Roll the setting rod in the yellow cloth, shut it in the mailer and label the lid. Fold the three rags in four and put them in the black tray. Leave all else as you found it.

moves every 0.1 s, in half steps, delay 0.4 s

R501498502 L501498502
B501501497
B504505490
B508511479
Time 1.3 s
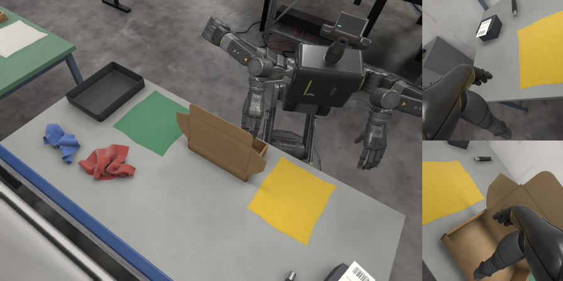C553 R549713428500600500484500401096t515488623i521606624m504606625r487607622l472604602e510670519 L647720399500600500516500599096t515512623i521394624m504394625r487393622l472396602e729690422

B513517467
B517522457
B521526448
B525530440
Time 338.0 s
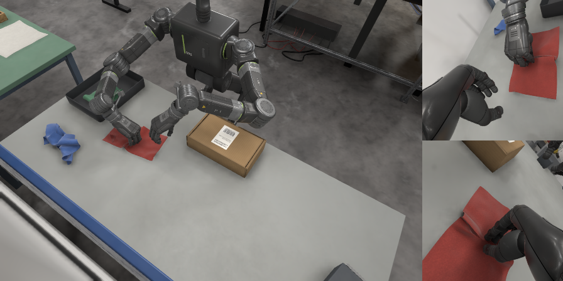C553 R422757440501600499592499461006t514530626i522549625m504552626r488548622l472550609e393720522 L459723420500600500596500527027t515474624i521432625m504432625r487432622l472430609e554705435

Ri497482491m501490495
hold
Ri498482491
Rt505537483
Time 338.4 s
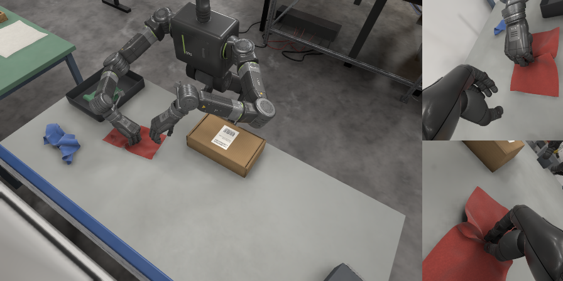C553 R422757440501600499592499461001t514534625i521548625m504551626r488547622l473549609e393720522 L459723420500600500596500527027t515474624i521432625m504432625r487432622l472430609e554705435

hold
hold
hold
hold
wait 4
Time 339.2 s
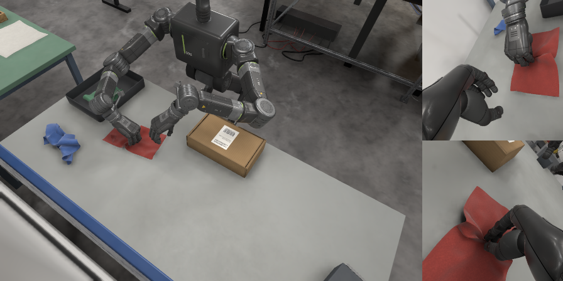C553 R422757440501600499592499461000t514535625i522549625m505552626r488547622l473549609e393720522 L459723420500600500596500527027t515474624i521432625m504432625r487432622l472430609e554705435

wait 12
R500496503
R500490503
R500480503
R500470503
R500466503
R500466503
R500468503
R500468503
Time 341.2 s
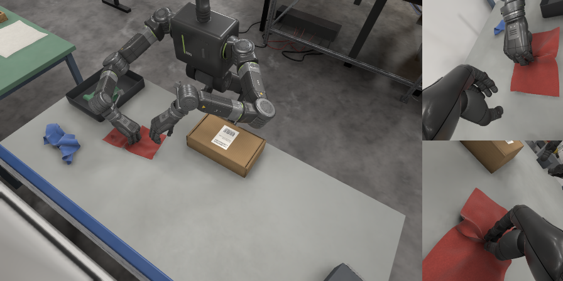C553 R422755440501600500592499461000t514535625i522549625m505552626r488547622l473549609e393720522 L459723420500600500596500527027t515474624i521432625m504432625r487432622l472430609e554705435

R500474503
R500480503
hold
hold
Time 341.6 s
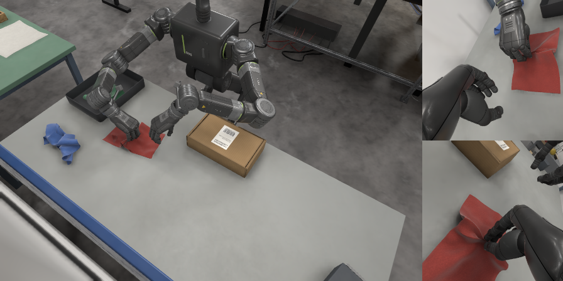C553 R422748440501600500592499461000t514535625i522549625m505552626r488547622l473549609e393717521 L459723420500600499596500527027t515474624i521432625m504432625r487432622l472430609e554704435

hold
hold
R500484503
R500470503501500502500
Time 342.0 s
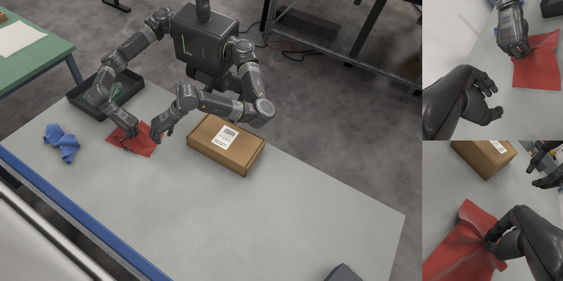C553 R422745440501600500592499461000t514535625i522549625m505552626r488547622l473549609e392715521 L459723420500600500596500527027t515474624i521432625m504432625r487432622l472430609e554704435

R503454503501500504500
R501446504502500506500e498462491
R501440504502502506500
R500442506502504506500
R502442509502506506500
R501442510504510507500
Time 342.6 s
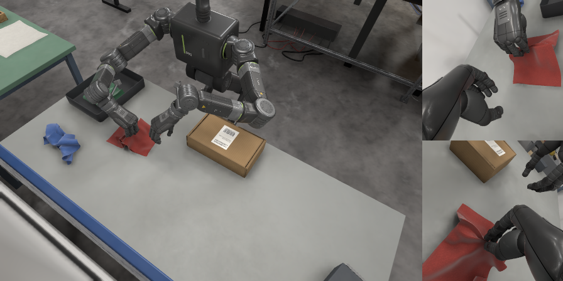C553 R422740440500600500592500461000t514535625i522549625m505552626r488547622l473549609e392712520 L459723420500600500596500527027t515474624i521432625m504432625r487432622l472430609e554704435

R499444517505514506500
R498444523505516506500
R496444527504518507500
R496448529502518506500
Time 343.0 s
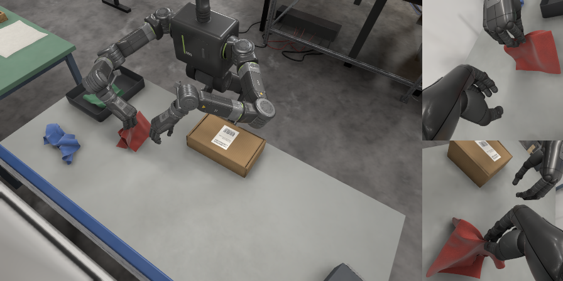C553 R422728441495600502591505458000t514535625i522549625m505552626r488547622l473549609e392705519 L459723420500600500596500527027t515474624i521432625m504432625r487432622l472430609e554705435

R496458527504516505500
R497468521503510503500
R500482513501504502500
hold
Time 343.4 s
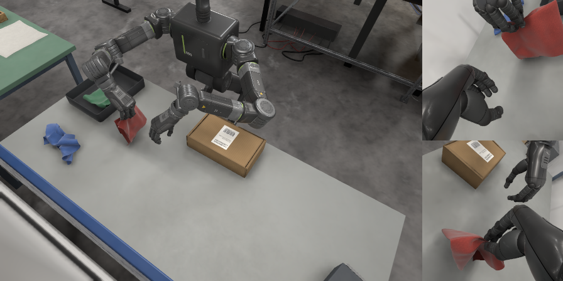C553 R421717445491599506585511449000t514535625i522549625m506552626r488547622l473549609e390698520 L459723420500600500596500527027t515474624i521432625m504432625r487432622l472430609e554705435

hold
hold
R500498503
hold
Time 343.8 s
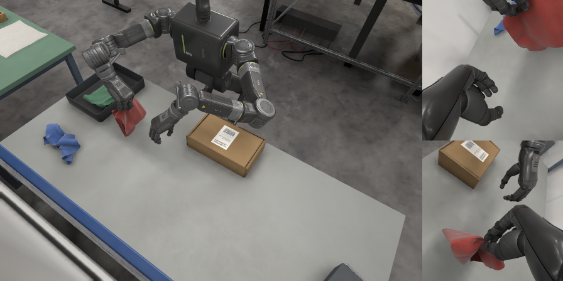C553 R421710449489599508580514442000t514535625i522549625m506552626r488547622l473549609e388695522 L459723420500600500596500527027t515474624i521432625m504432625r487432622l472430609e554705435

hold
hold
hold
hold
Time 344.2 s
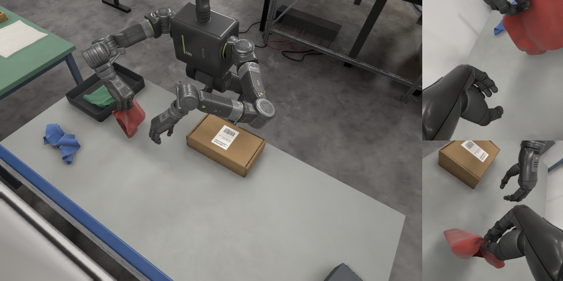C553 R421710449489599508580514442000t514535625i522549625m506552626r488547622l473549609e388695522 L459723420500600500596500527027t515474624i521432625m504432625r487432622l472430609e554705435

hold
hold
hold
hold
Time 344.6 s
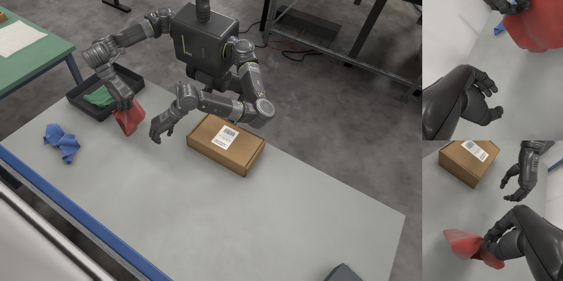C553 R421710449489599508581514442000t514535625i522549625m506552626r488547622l473549609e388695522 L459723420500600500596500527027t515474624i521432625m504432625r487432622l472430609e554705435

hold
hold
hold
hold
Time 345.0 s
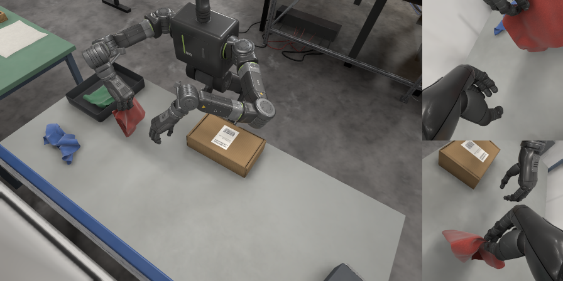C553 R421710449489599508581514442000t514535625i522549625m506552626r488547622l473549609e388695522 L459723420500600500596500527027t515474624i521432625m504432625r487432622l472430609e554705435

hold
hold
hold
hold
